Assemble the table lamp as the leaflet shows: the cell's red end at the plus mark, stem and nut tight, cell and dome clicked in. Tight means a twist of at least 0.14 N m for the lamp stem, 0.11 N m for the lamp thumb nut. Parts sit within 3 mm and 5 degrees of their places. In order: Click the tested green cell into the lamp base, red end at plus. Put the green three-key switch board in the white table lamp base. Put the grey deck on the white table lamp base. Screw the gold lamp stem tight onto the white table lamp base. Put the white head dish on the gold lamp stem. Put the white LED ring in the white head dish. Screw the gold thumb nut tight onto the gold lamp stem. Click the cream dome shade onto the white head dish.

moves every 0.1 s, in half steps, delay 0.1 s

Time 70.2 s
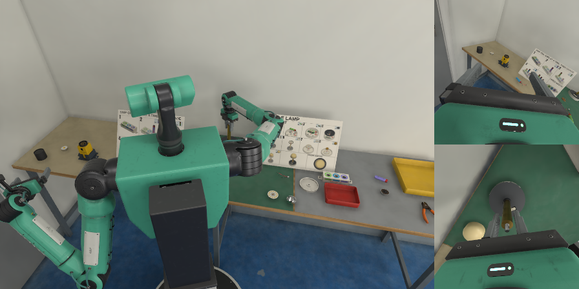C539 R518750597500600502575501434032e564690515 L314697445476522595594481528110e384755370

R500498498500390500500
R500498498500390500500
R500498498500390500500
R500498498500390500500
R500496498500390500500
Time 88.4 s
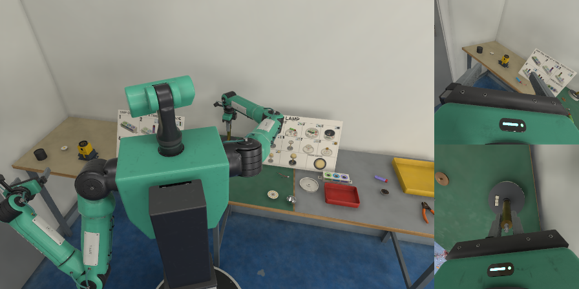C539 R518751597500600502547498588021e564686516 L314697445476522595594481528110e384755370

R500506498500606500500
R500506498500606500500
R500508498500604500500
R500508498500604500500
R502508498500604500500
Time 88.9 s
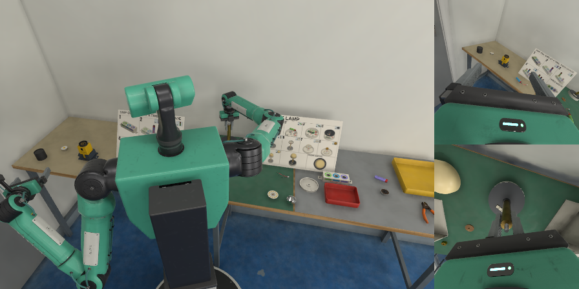C539 R518751597500600502600500501021e564689515 L314697445476522595594481528110e384755370

R502510498500602500500
R502512498500580500500
R500514498500554500500
R500514498500544500500
R500512496500542500500
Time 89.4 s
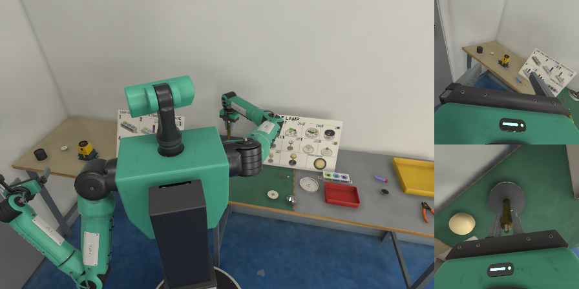C539 R518751597501600503576501435022e563690515 L314697445476522595594481528110e384755370

R500512496500540500500
R500510496500540502500
R500510498500540502500
R500510498500540500500
R500510498500540500500
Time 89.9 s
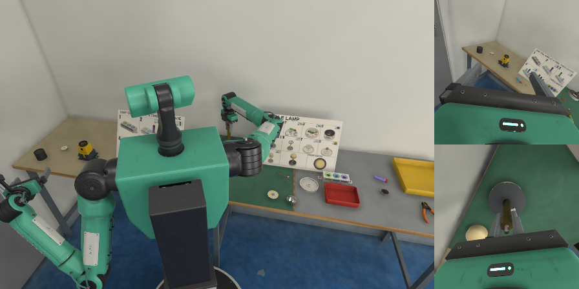C539 R518752597501600503548502412022e563691515 L314697445476522595594481528110e384755370

R500510498500540502500
R500508498500540502500
R500508498500540500500
R500508498500540500500
R500508498500538500500
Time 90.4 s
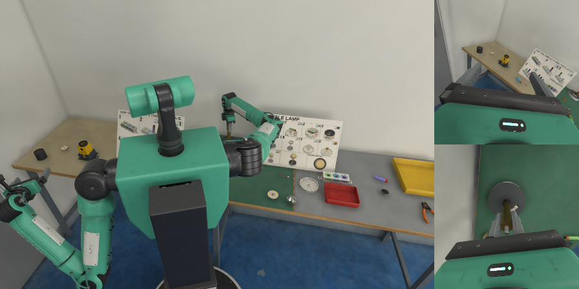C539 R518752597501600502513502401022e563692514 L314697445476522595594481528110e384755370

R500506498500524500500
hold
hold
R502502498
R502500498500502500514
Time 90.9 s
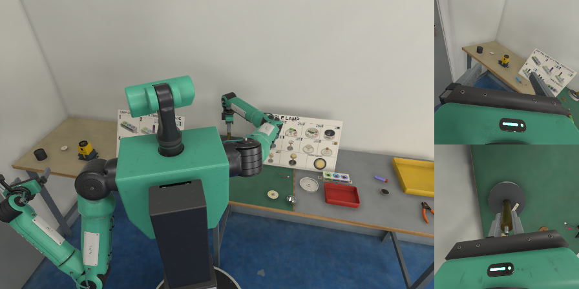C539 R518752597501600502499502400021e562693514 L314697445476522595594481528110e384755370

R500498498500502500511
hold
hold
hold
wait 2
R502492498
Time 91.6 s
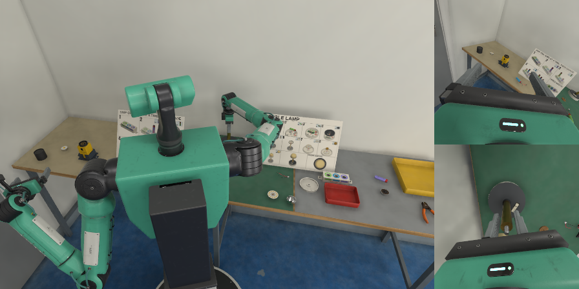C539 R518752597501600502498502400032e563693514 L314697445476522595594481528110e384755370

R502482498
R500468498
R500456498
R500442498
R504436494500498500500
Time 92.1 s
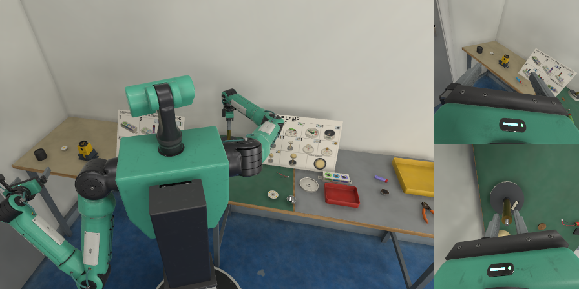C539 R518744597501600502498502400032e564689515 L314697445476522595594481528110e384755370

R527446475500498494500
R557464449501496490500
R580484430501494486500
R588498422499494484500
R590506421499496482500
